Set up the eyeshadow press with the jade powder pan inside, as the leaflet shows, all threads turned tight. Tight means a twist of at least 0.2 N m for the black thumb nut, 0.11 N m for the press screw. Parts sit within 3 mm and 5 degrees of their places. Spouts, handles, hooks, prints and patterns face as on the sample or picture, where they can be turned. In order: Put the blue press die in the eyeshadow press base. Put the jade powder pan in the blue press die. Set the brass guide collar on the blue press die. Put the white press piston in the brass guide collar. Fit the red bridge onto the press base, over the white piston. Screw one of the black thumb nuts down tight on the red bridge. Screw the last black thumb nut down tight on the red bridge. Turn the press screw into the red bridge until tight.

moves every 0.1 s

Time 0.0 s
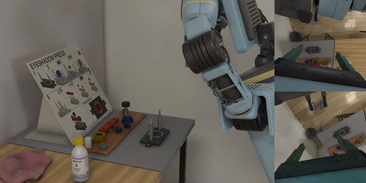C518 R576584644500600500438499421110e630560690 L554582581500600500439500421110e546557510

hold
B501501503
B503503512
B505506525
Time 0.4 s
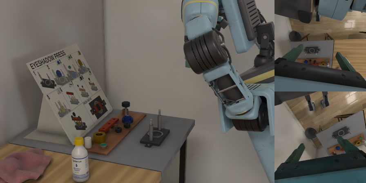C518 R574584642499600499440499420110e628560689 L553582579499600500441500419110e547557508

B508509537
B510512548
B512514557
B513516565
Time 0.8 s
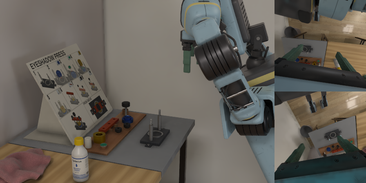C518 R558584628500600500453499412110e607560684 L548582563500600500454500411110e552557494

B514518570
B515519574
B515519575
B515519576
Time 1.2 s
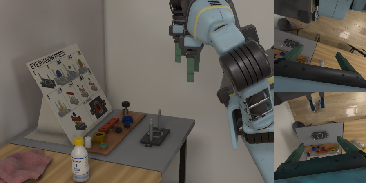C518 R540584604500600500475500403110e575560670 L544583538500600500475500403110e564557472

B515518572
B514517568
B512516561
B511513553
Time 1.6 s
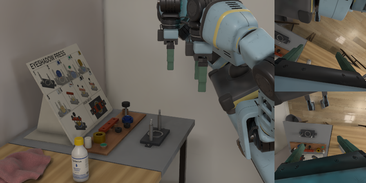C518 R529584580500600500494500400110e549560651 L546583516500600500495500400110e580557455

B509510543
B507508532
B504505519
B501502508
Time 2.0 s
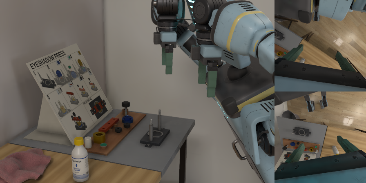C518 R525584569500600500503500400110e538560639 L548583507500600500504500400110e589557448

hold
hold
hold
hold
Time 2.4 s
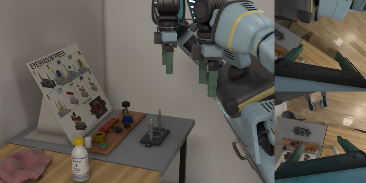C518 R526584570500600499503499400110e538560639 L549582508500600500504500400110e589557448

hold
hold
hold
R497507509500499500500
R493515518500497500494
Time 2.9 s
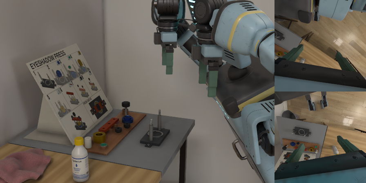C518 R525585571500600500504500400110e537560641 L549582507500600500504500400110e589557448

R489522528500495500500
R487526535500494500490
R485529537500494500500
R485530538500494500496e498523537
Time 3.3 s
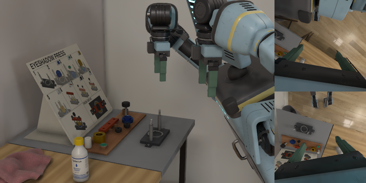C518 R520596585500600499512499401099e534569655 L549582508500600500504500400110e589557448

R486530538500494500500e502523537
R486530538500493500496e503525535
R485530538500493500500e504526533
R485530538500494500495e506526531
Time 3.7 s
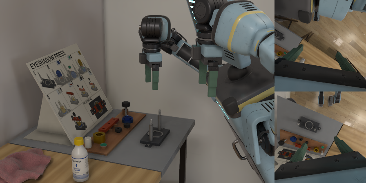C518 R513610602500600499522499402091e535580671 L549582508500600500504500400110e589557448

R485531538501494500500e509526531
R485530538501494500496e511525529
R485529538500494500500e512524526
R486530538500494500496e514524525
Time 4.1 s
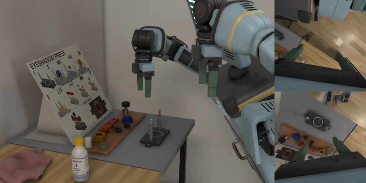C518 R506623619500600499531499405082e540592684 L549582507500600500504500400110e589557448

R486530538500494500500e515523523
R485531538500493500496e516520521
R485530537500493500500
R485530538501494500495
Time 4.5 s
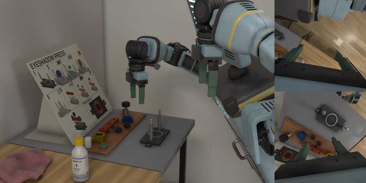C518 R500637636500600499541499409074e546601694 L549582508500600500504500400110e589556448

R485530538501494500500
R485530538500494501496
R485530537500494501500
R486528535500494500500
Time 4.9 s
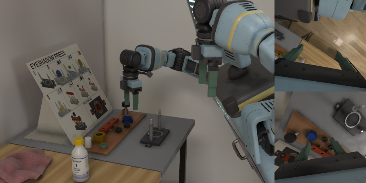C518 R493650653500600500549500413065e552609700 L549582508500600500504500400110e589557448

R490524524500496500500
R495519512
R498511505500499501500
R499505502
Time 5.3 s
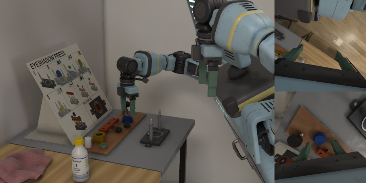C518 R490659660500600499552500415065e555612701 L549582507500600500504500400110e589557448

hold
hold
hold
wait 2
R500509500
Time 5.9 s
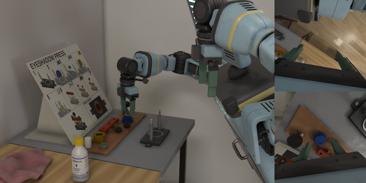C518 R490659660500600499553500415065e555612701 L549582508500600500504500400110e589557448

R499519500e498502499
R499521500
R499516500500500500500
R500509500
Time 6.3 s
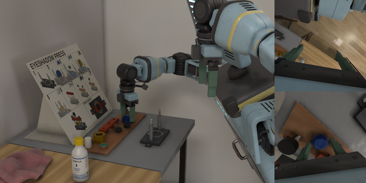C518 R490667660500600500553500415065e555614701 L549582508500600500504500400110e589557448

R500503500
hold
R500500500500500500481
hold
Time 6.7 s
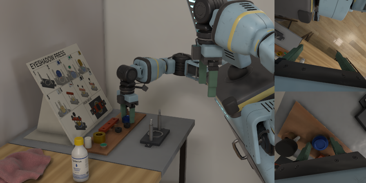C518 R490668660500600500553500415057e555614701 L549582508500600500504500400110e589557448

hold
hold
R501498499
R502490497500499500492
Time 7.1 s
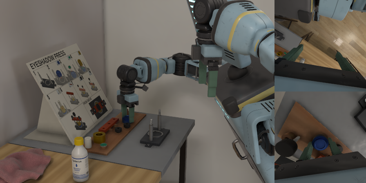C518 R490667660500600500553500415051e555614701 L549582508500600500504500400110e589557448

R505481493500497500500
R515480480501491500500
R524483468500486500500
R529485462500483500500
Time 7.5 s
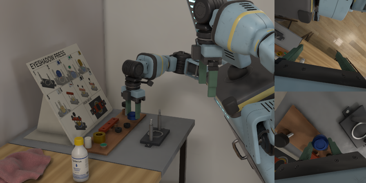C518 R498659649499600500565500424051e554612701 L549582507500600500504500400110e589557448

R530487461500482499500e494492496 Le500500501
R530488461500482499500e491491493
R530488461500482500500e488492491
R530488461500483500500e486492490
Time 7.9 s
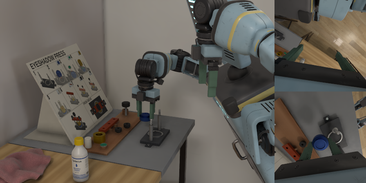C518 R511654632499600501583501445051e551609698 L549582508500600500504500400110e589557448

R528490464499484499500e484490486
R520495473499488499500e487493489
R512501483500493499500
R506503492500496500500
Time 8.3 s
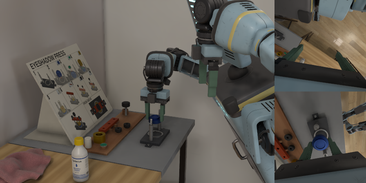C518 R519653622500600501591500459051e545606694 L549582507500600500504500400110e589556448

R503502496
hold
R500499500
hold
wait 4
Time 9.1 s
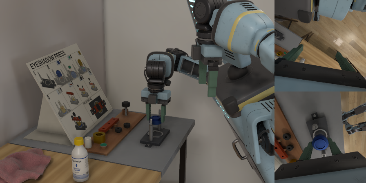C518 R519653621500600500591500459051e544606693 L549582508500600500504500400110e589556448

R500509500
R500518500
R499524500
R500524500
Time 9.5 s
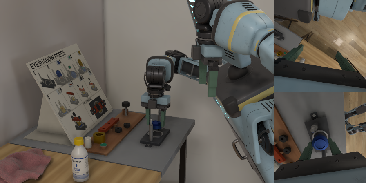C518 R519660621500600500591500459051e544609694 L549582508500600500504500400110e589556448

R500518500
R500511500
R500507500
R500506500
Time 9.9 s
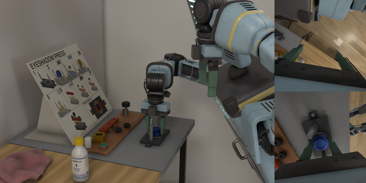C518 R519666621500600500591501459051e544612694 L549582508500600500504500400110e589556448

R500504500
R500501500499500499500
hold
R500501500500500500500
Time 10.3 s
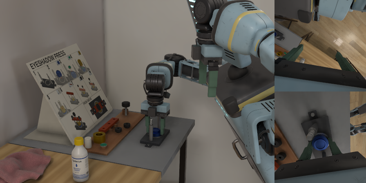C518 R519667621500600500591500459051e544613694 L549582507500600500504500400110e589556448

R501501500500500500511
hold
R500501500
hold
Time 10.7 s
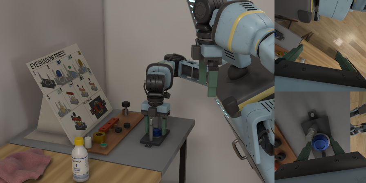C518 R519667622500600500591500459062e544613694 L549582508500600500504500400110e589556448

R500498500
R500489500
R500477500
R500464500e500482499
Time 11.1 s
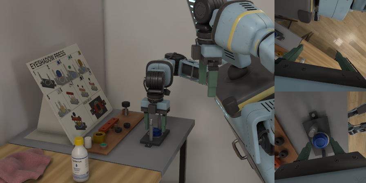C518 R519662622500600500591500459062e545611694 L549582508500600500504500400110e589556448

R498455499e500476496
R492454496501499500500
R483460492501498500494
R470479485500497500500
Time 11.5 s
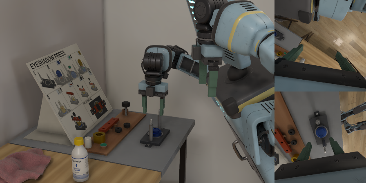C518 R515643620500600500592500461056e542602690 L549582508500600500504500400110e589557448

R459499479500496500496
R455509477500496500500
R454511477500496500495e475502470
R454511477500496501500e477500468
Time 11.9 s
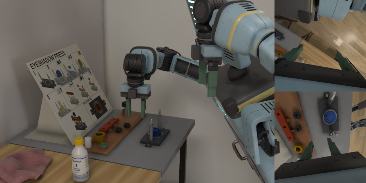C518 R497644610501600500594499466047e531602677 L549582508500600500504500400110e589557448

R455511477500495501496
R455511477500495501500
R454512478500496501497
R458518480500496501500
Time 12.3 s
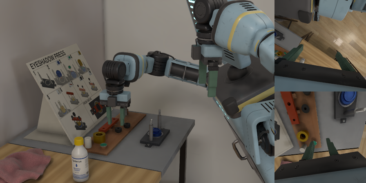C518 R477648600501600500596499473040e521604661 L549582508500600500504500400110e589557448

R465525482500497501500
R478526489500498501500e492509480
R491523496
R497514500
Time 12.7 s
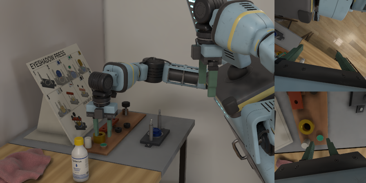C518 R467658595501600500597499476040e518608652 L549582507500600500504500400110e589556448

R499507501
R500502500
R500501500
hold
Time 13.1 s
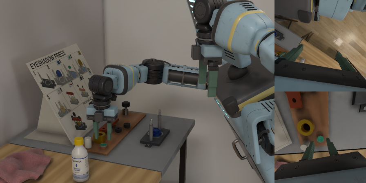C518 R467660595500600500597500476040e517609652 L549582507500600500504500400110e589556448

hold
hold
R501508500
R501516499
R501518499
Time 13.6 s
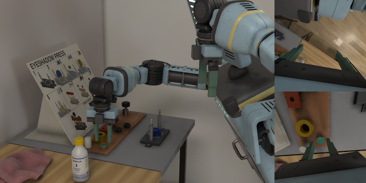C518 R467664595500600500597500476040e517611653 L549582507500600500504500400110e589556448

R500515500
R500509500
R500503500
hold
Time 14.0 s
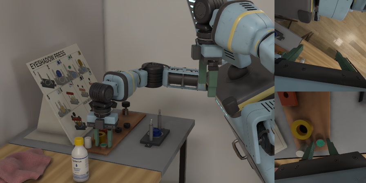C518 R467668595500600500597500476040e517613653 L549582508500600500504500400110e589556448

R500500500500500500497
hold
R500500500500500500497
hold
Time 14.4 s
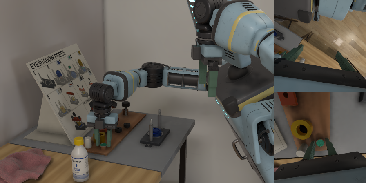C518 R467668595500600500597500476035e517613653 L549582508500600500504500400110e589556448

R500500500500500500497
hold
R500500500500500500497
hold
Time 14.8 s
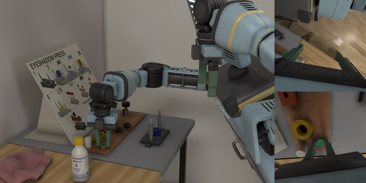C518 R467668595500600500597500476029e517613653 L549582508500600500504500400110e589556448

R500500500500500500497
hold
R500500500500500500497
hold
R500498500
R500489500
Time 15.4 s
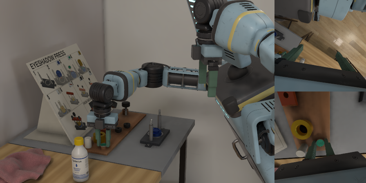C518 R467667595500600500597500476027e517613653 L549582508500600500504500400110e589556448

R503478501
R513470506
R523468513e509482522
R534475519e514486532
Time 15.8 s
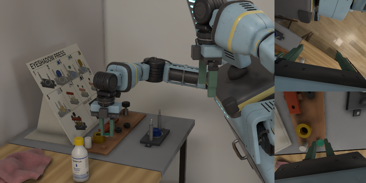C518 R472656597500600500597500476027e519607658 L549583507500600500504500400110e589557448

R541483521e518491538
R544486522e520494537
R544488523e521494534
R544488522
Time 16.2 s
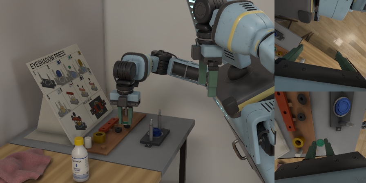C518 R491649607499600500597501476027e528604674 L549583508500600500504500400110e589557448

R544488523
R545487523
R544490522
R539502520
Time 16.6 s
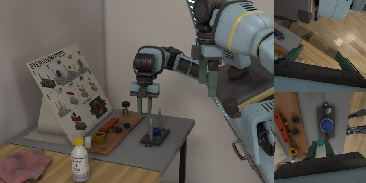C518 R510644617499600500597501476027e538603687 L549582508500600500504500400110e589557448

R532515517e522506522
R519521509
R507520503
R501514500
